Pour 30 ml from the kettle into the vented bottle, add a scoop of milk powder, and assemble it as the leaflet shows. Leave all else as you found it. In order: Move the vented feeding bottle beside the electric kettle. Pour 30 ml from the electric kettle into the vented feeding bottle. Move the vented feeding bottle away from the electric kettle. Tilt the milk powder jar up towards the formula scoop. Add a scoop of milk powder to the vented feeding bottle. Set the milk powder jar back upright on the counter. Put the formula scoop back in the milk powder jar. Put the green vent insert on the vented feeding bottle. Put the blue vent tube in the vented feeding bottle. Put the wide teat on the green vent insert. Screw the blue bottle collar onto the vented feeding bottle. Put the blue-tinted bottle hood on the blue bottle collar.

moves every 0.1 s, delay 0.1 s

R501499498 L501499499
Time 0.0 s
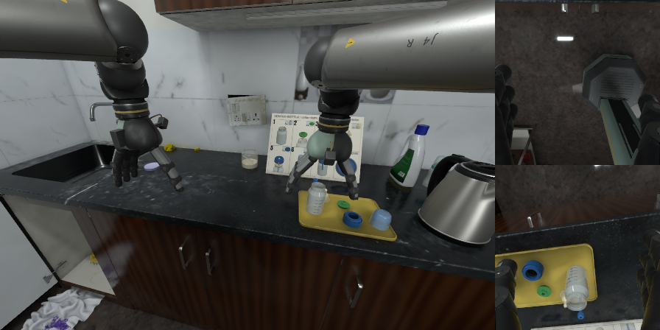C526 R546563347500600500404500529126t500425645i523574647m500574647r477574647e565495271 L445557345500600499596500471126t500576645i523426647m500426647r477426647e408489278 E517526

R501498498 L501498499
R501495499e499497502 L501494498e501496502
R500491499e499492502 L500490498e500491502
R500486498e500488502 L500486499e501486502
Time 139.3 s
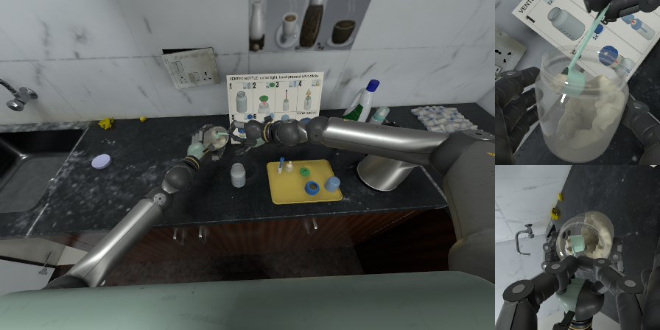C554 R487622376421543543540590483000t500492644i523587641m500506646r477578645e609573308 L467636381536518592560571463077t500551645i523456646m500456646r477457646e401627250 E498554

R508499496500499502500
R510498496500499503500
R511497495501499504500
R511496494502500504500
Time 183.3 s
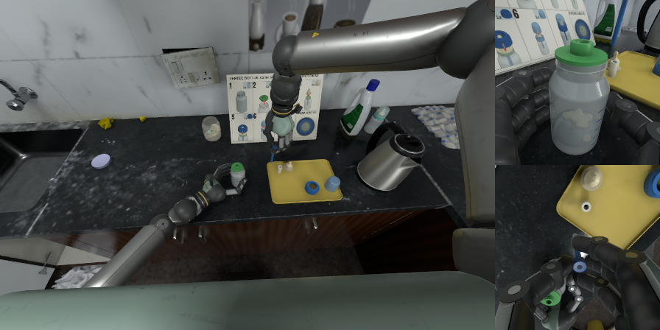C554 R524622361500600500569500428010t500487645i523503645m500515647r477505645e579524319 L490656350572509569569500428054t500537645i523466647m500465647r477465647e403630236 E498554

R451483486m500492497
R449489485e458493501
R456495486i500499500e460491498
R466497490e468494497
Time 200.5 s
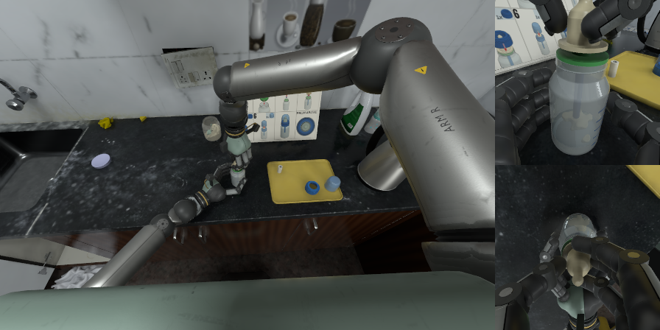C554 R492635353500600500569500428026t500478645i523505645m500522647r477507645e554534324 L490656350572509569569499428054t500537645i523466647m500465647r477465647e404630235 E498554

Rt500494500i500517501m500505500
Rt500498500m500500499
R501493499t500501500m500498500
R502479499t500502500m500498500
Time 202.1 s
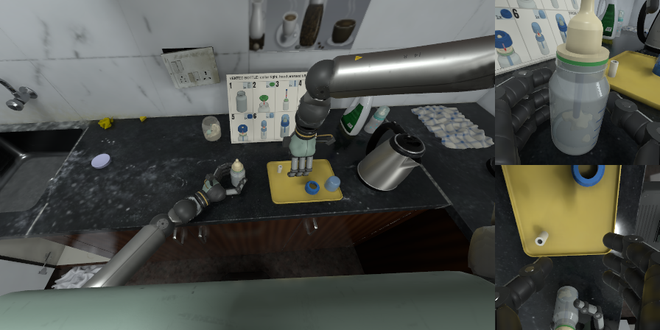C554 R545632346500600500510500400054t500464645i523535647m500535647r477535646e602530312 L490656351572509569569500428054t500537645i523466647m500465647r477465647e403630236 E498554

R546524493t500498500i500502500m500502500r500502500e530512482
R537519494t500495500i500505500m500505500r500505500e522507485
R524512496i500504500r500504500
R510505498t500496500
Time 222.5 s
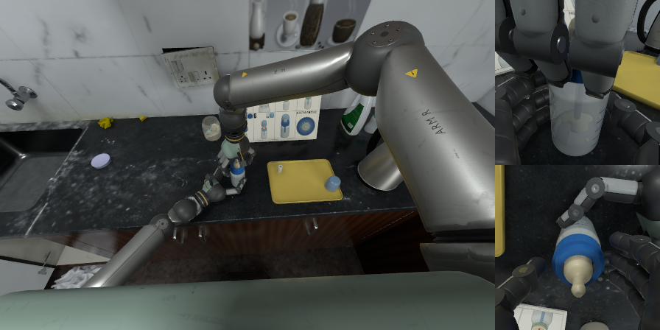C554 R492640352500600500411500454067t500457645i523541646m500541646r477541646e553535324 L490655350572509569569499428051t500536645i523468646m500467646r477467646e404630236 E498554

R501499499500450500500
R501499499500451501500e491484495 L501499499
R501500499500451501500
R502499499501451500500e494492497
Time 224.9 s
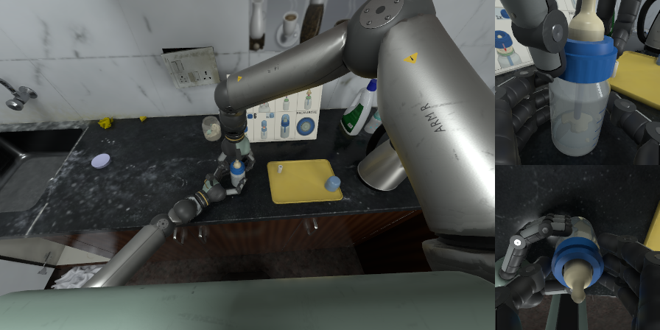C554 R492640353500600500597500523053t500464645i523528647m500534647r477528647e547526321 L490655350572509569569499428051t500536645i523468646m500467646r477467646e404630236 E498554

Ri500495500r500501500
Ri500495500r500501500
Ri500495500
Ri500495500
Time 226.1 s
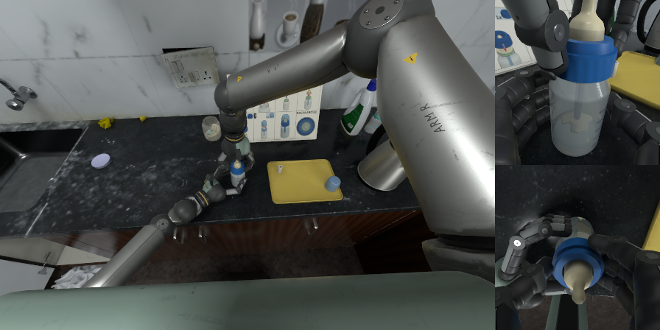C554 R492640353500600500597500523048t500467644i523519646m500533646r477526646e547526321 L490655350572509569569500428051t500536645i523468646m500467646r477467646e404630235 E498554

hold
R501499499500509501500
R502500499500525501500
R503501499500537500500
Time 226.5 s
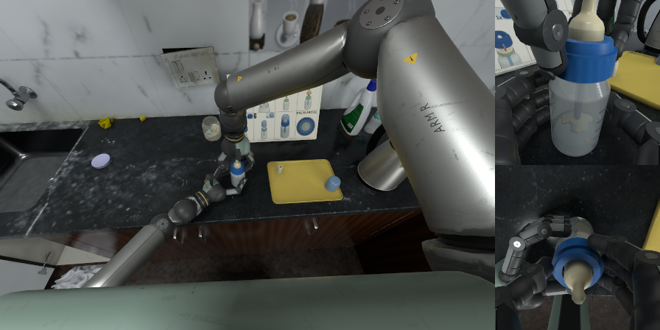C554 R492640353500600500599500512048t500467644i523519646m500532646r477526647e549528322 L490655350572509569569500428051t500536645i523468646m500467646r477467646e404630236 E498554

R503501499501541500500
R502501498501541500500
R503501498500541500500
R503501499500540500500
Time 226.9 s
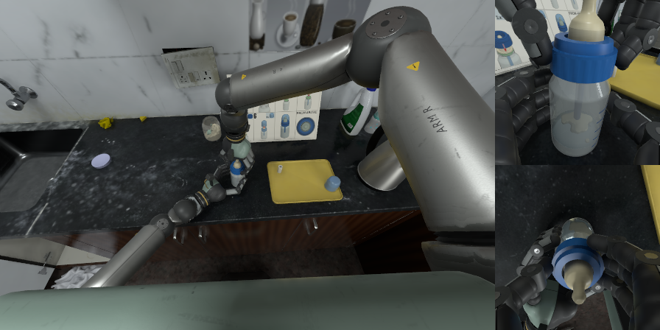C554 R492640353500600500592500460048t500467644i523519646m500532646r477526647e551532323 L490656351572509569569500428051t500536645i523468646m500467646r477467646e403630236 E498554

R503501499500540500500
R502501498500541500500
R502501498500541500500
R502501498501541499500
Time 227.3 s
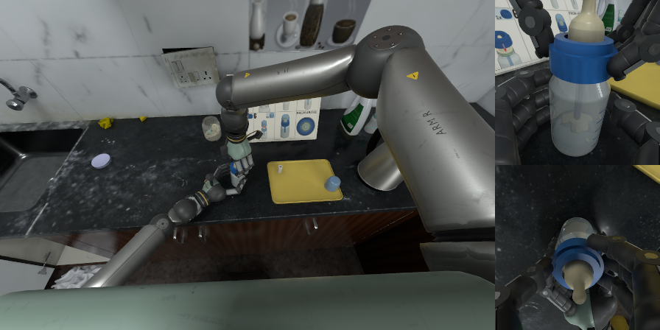C554 R493640352500600500551500414048t500467644i523519646m500532646r477526647e554537325 L490656351572509569569500428051t500536645i523468646m500467646r477467646e403630236 E498554

R502501498501541499500
R502501497500541500500
R502501498500540500500
R502501498500532499500
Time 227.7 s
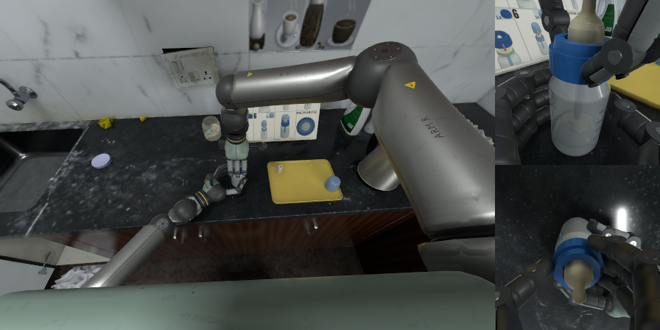C554 R493640352500600500492500400048t500467644i523519646m500532646r477526647e557543326 L490656351572509569569500428051t500536645i523468646m500467646r477467646e404630236 E498554

R502501498501515499500
hold
R502501499500500500500
hold
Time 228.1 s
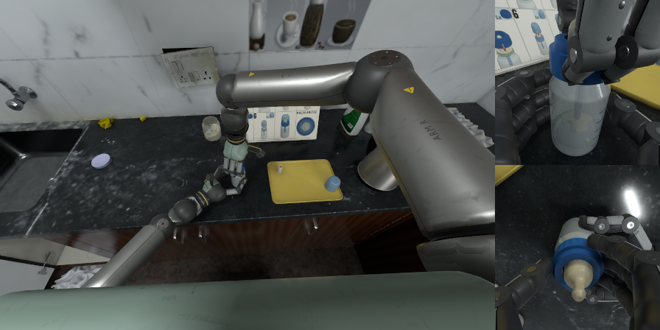C554 R493640352500600500463500407048t500467644i523519646m500532646r477526647e557545326 L490656350572509569569500428051t500536645i523468646m500467646r477467646e404630236 E498554

hold
R502501498501505500500
R501501498501514499500
R501501498500519499500
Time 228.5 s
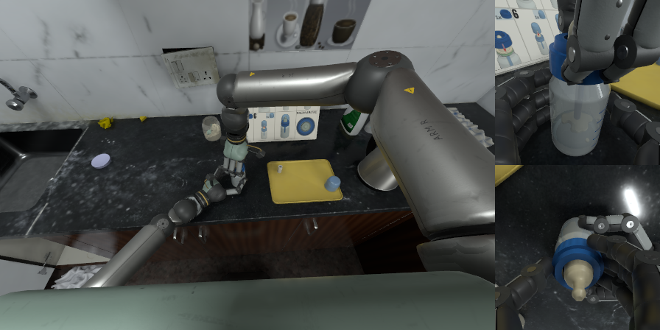C554 R493640351500600500460500408048t500467644i523518646m500532646r477526647e558546326 L490656350572509569569500428051t500536645i523468646m500467646r477467646e404630236 E498554

R501501498500521500500
R502501498500522500500
R502501498500522499500
R501501498500522499500
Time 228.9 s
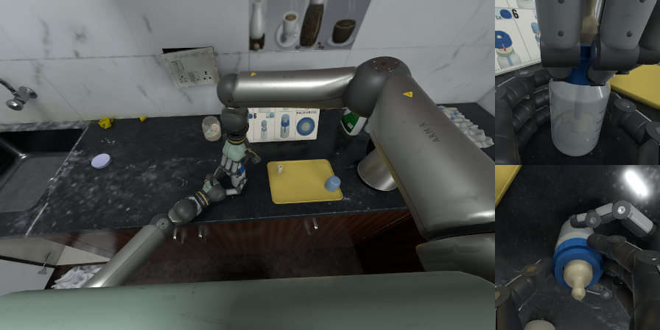C554 R493640351500600500434499425048t500467644i523518646m500532646r477526647e558548326 L490656350572509569569500428051t500536645i523468646m500467646r477467646e403630236 E498554

R501501498500522499500
R501501498500522500500i500489497m500484496r500484495
R501501498500523500500
R501501498500519499500
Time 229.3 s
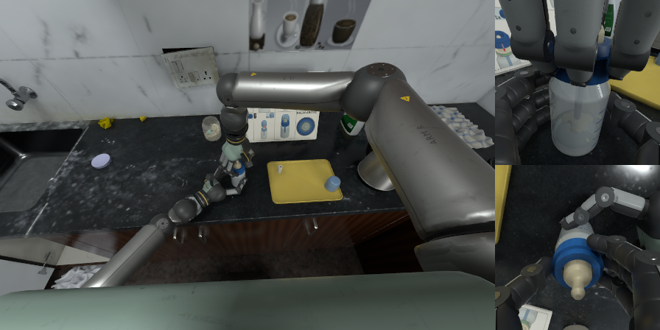C554 R493640351499600500411499455048t500467644i523518646m500532646r477526647e558551326 L490656350573509568569500427051t500535645i523468646m500467646r477467646e403630236 E498554

R501499499500500500500 L501499499500500500500
hold
hold
hold
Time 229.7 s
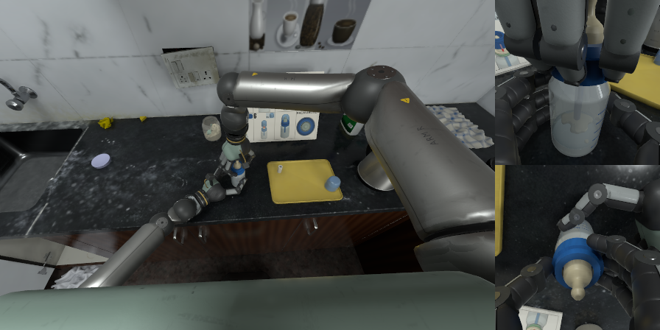C554 R493640351499600499409499458048t500467644i523518646m500532646r477526646e559551326 L490655350573509568568500427050t500535644i523468646m500467646r477467646e403629236 E498554

hold
hold
R501500499500502500500
R501501499500505500500
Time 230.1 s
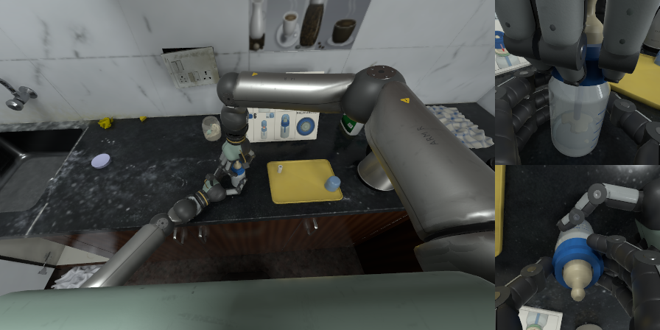C554 R493640351499600499409499458048t500467644i523518646m500532646r477526646e558551326 L490655350573509568568500427050t500535644i523468646m500467646r477467646e403629236 E498554

R501501499500508500500
R501501499500509500500
R501501499501509500500
R501501499501509500500
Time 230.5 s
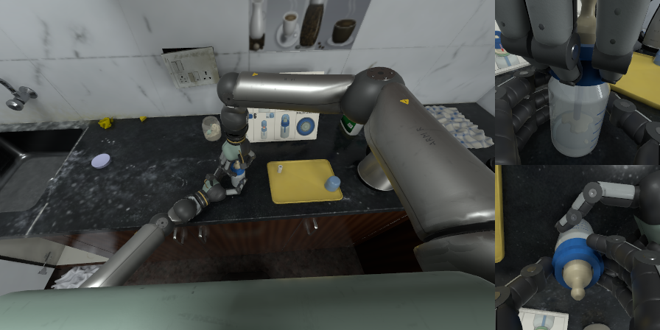C554 R492640351499600499406499466048t500467644i523518646m500532646r477526646e559552326 L490655350573509567568500426050t500535644i523468646m500467646r477466646e403629236 E498554

R501499499500499500500 L501499499500500500500t500474493m500517495r500516496
hold
R501500500500500500500
hold
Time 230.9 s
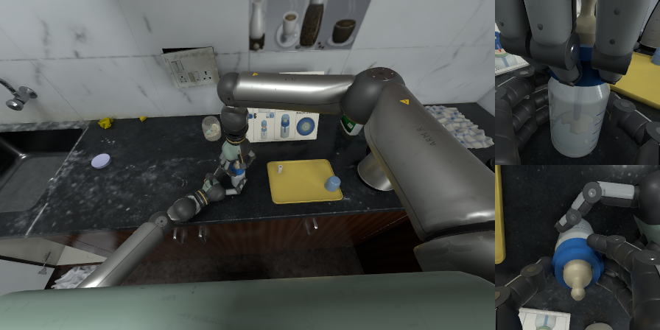C554 R492640351499600499406499467048t500467644i523518646m500532646r477526646e559552326 L491655350574509566567500425050t500535644i523468646m500467646r477466646e403629237 E498554

hold
R501499499t500522494i500491497m500486497r500486496
Rt500509498i500496499m500494499r500494499
Rt500499500i500501500m500501500r500501500
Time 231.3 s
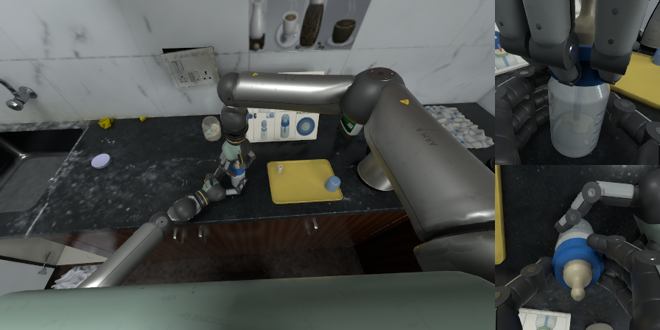C554 R492640351499600499405499467048t500467644i523518646m500532646r477526646e559552326 L491655350574509567567500426050t500535644i523468646m500467646r477466646e403629237 E498554

hold
Ri500501500m500501500r500501500
Rt500499500i500501500m500501500
Rt500498500i500503500m500502500r500502500
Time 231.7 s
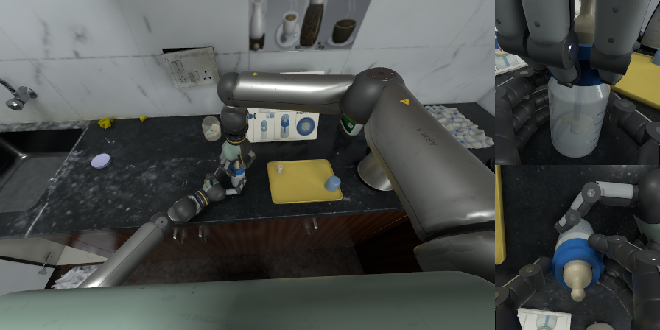C554 R493640351499600499405499468052t500465644i523519646m500534646r477528647e559552326 L491655350574509567567500426050t500535644i523468646m500467646r477466646e403629237 E498554

Rt500494500i500508500m500506500r500507500
Rt500490500i500518500m500509500r500514499
Rt500492500i500523499m500507500r500511499
Rt500496500i500516500m500503500r500506500
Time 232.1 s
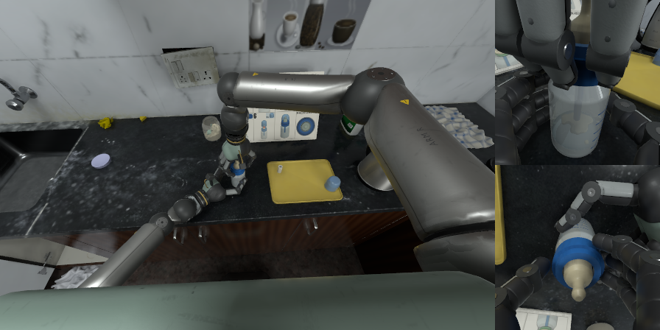C554 R493640351499600499405499468061t500460644i523527647m500539647r477534647e559552326 L491655350574509567567499426050t500535644i523468646m500467646r477467646e403629236 E498554

Rt500500501i500506500
Rt500502500m500498500
hold
Rt500501500
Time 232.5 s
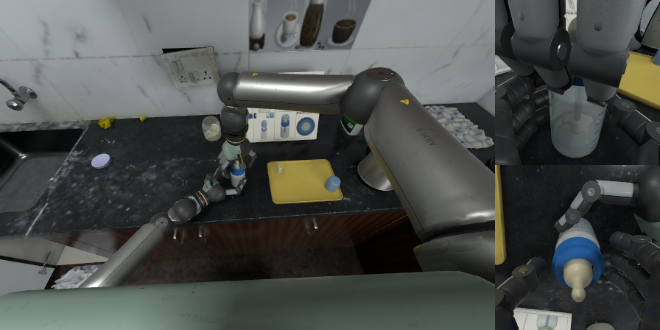C554 R493640351499600499405499468067t500457645i523541646m500542647r477541646e559552326 L491655350574509567567500426050t500535644i523468646m500467646r477467646e403629236 E498554

hold
hold
R501485499e500483500
R502469499500499500500e500464498
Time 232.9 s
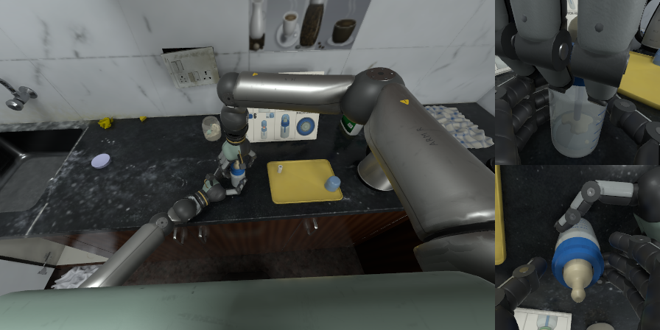C554 R493640351499600499405499468065t500458645i523541646m500541647r477541647e559552326 L491655350574509567567500426050t500535644i523468646m500467646r477467646e403629236 E498554

R510458499500495500500e507452495
R519455498500489500500e516446491
R532457498500481500500e525443486
R543464497500474500500e531449482
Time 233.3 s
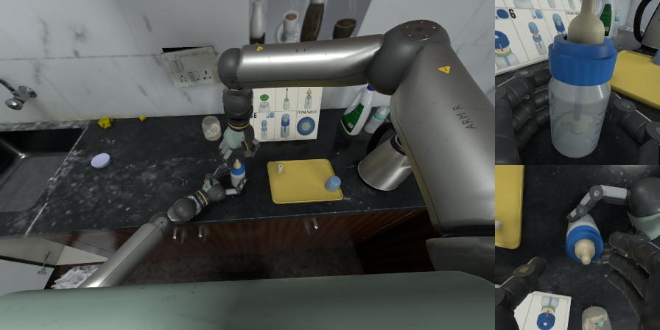C554 R496624351499600500408499460065t500458645i523541646m500541647r477541647e563532324 L491655350574509567567500426050t500535644i523468646m500467646r477467646e403629236 E498554

R547466496500471500500e535459480
R546467496499472500500m500501500e536470480
R546467497499472500500r500501500e536475479
R545468497500472500500
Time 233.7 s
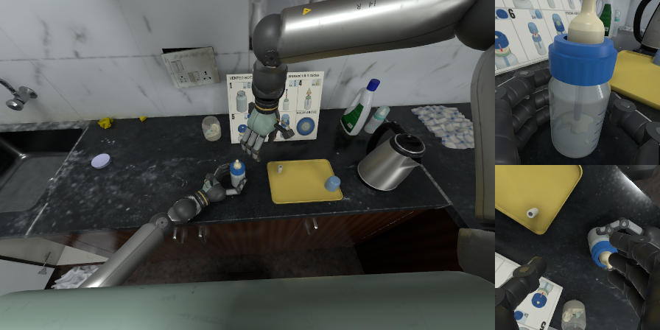C554 R515608349499600500432499426065t500458645i523541646m500541647r477541647e578513315 L490655350574509567567500426050t500535644i523468646m500467646r477467646e403629237 E498554

R547473497500471500500
R550482497500471499500t500499500i500501500
R551497497500470500500
R550512496500470500500e531503484
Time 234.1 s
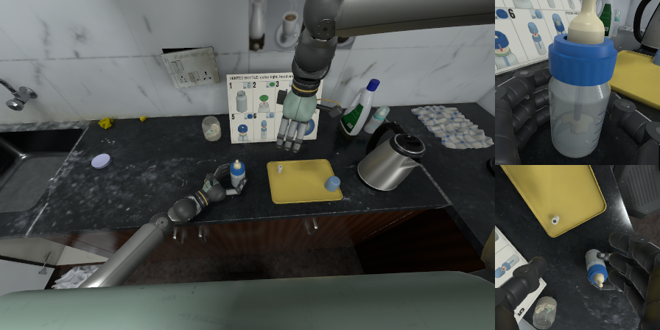C554 R536597348499600500470500405066t500458645i523541646m500541646r477541647e594506305 L490656350574509567567500426050t500535644i523468646m500467646r477467646e403629237 E498554

R544526496500471500500e525508489
R540535497500471499500t500499500m500501500r500501500e524518495
R538539497501471499500e527529498
R537539497501472500500e528533497
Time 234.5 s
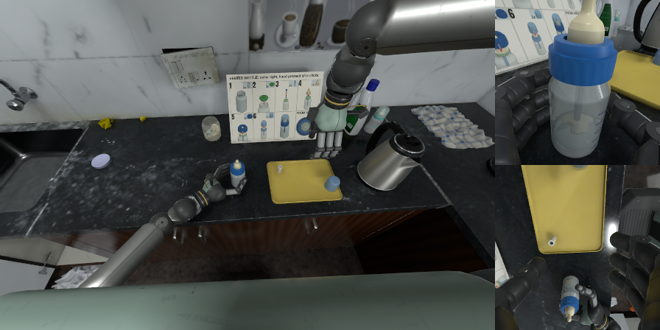C554 R558610347499600499521499402067t500457645i523541646m500541646r477541646e610514299 L490655350574509567567500426050t500535644i523468646m500467646r477467646e403629237 E498554

R538540496500472500500e528536495
R539540496500474500500i500501500e523532494
R538539497501478500500e521531492
R535538497501483500500e521535491
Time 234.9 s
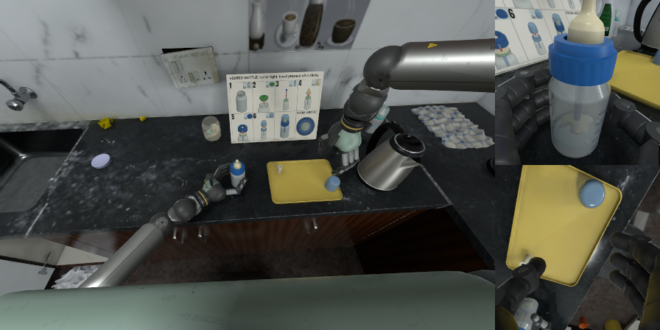C554 R573626346499600499554500416067t500457645i523541646m500542646r477542646e619525297 L490655350574509567567500426050t500535644i523468646m500467646r477467646e402629237 E498554

R530532497501490500500e516530492
R523524497501495499500e510519494
R512512498
hold
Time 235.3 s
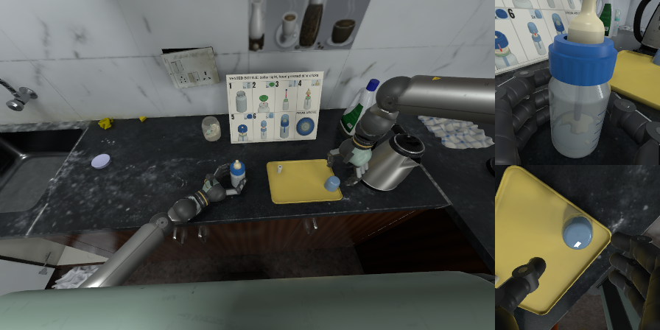C554 R587641345500600500568500427067t500457645i523542646m500542646r477542646e627538292 L490656350574509567567500426050t500535644i523468646m500467646r477467646e402629237 E498554

R499499499500500500500
hold
hold
hold
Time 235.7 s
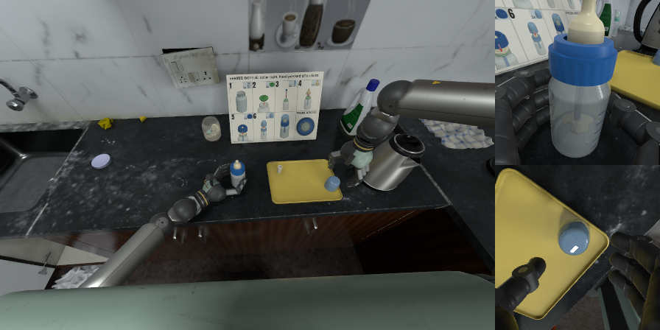C554 R588642345500600500568500427067t500457645i523542646m500542646r477542646e627538292 L490656350574509567567500426050t500535644i523468646m500467646r477467646e403629237 E498554

hold
R498498499
hold
hold
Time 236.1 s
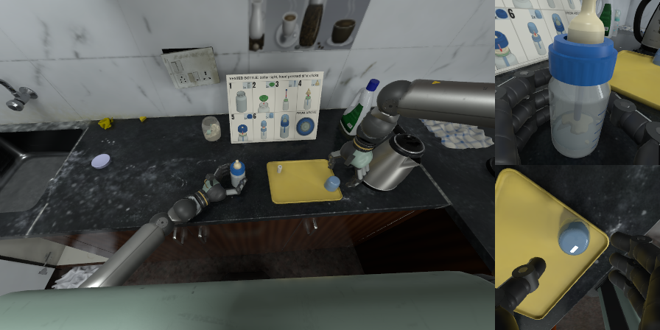C554 R587642345500600500568500427067t500457645i523542646m500542646r477542646e627538293 L490656350574509567567500426050t500535644i523468646m500467646r477467646e402629237 E498554

R499499499
hold
hold
R499507500e499508503
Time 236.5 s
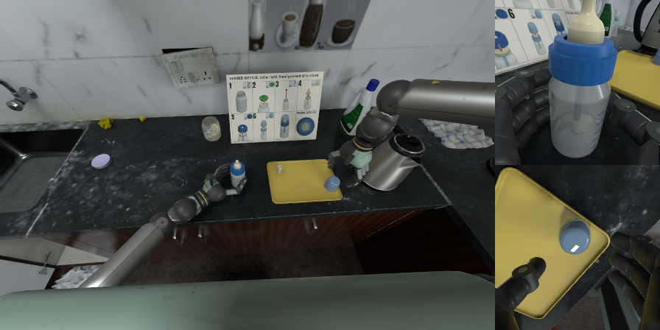C554 R587642345500600500568500427067t500457645i523542646m500542646r477542646e627538293 L490656350574509567567500426050t500535644i523468646m500467646r477467646e402629237 E498554

R499517501e499515505
R499526502
R499530502
R498527500
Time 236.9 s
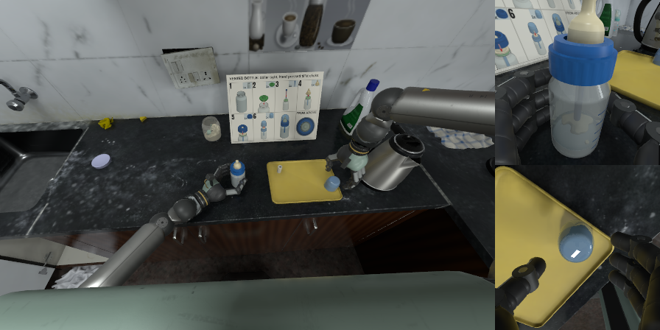C554 R587649346500600499568500427067t500457645i523542646m500542646r477542646e626543295 L490656350574509567567500426050t500535644i523468646m500467646r477467646e402629237 E498554

R498522500
R499514499
R500508498
hold
